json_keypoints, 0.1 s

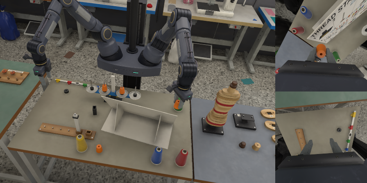R 459 -440 237, 0 0 -100, -100 0 0, 60. L 550 332 292, 0 0 -100, -83 -55 0, 33. Base. Camera 1326 177 1099, -71 -6 -70, -14 99 6
{"right": {"points": [459.3, -439.9, 356.7, 499.3, -439.9, 236.7, 419.4, -439.8, 236.7]}, "left": {"points": [550.2, 332.2, 411.5, 528.3, 317.2, 291.6, 572.4, 346.6, 291.5]}, "base": [0.0, 0.0, 0.000]}

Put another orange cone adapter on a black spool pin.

{"left": {"points": [514.2, 293.3, 398.2, 496.0, 282.9, 278.2, 532.7, 303.0, 278.2]}, "base": [0.2, 0.2, 0.000]}
